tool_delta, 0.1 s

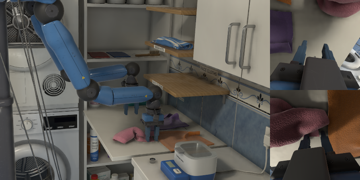R 103 660 1642, 0 100 0, 96 0 28, 32. L 0 585 1809, 0 100 -1, -95 0 -31, 45. Base. Camera 677, 1 25 97, 100 -3 0

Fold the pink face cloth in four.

R500498501500500500495 L500500500 B500500500
